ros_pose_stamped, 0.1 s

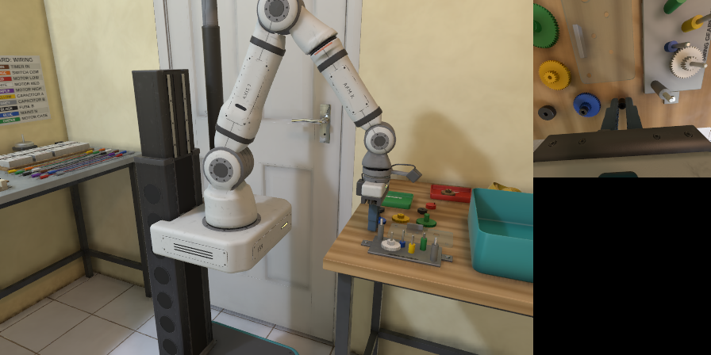R 435 76 837, -1 0 -100, 1 -100 0, 11. Base. Camera 593 -821 1236, -44 85 -29, 89 45 -2
pose: {position: {x: 0.4350, y: 0.0763, z: 0.8370}, orientation: {x: -1.000, y: -0.003, z: 0.003, w: 0.002}}
gripper: {position: 0.0111}
base: {forward: 0.0000, left: 0.0000, turn_left: 0.000}

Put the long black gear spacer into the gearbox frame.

pose: {position: {x: 0.4351, y: 0.0763, z: 0.8438}, orientation: {x: -1.000, y: -0.003, z: 0.003, w: 0.002}}
gripper: {position: 0.0000}
base: {forward: -0.0001, left: 0.0000, turn_left: -0.001}
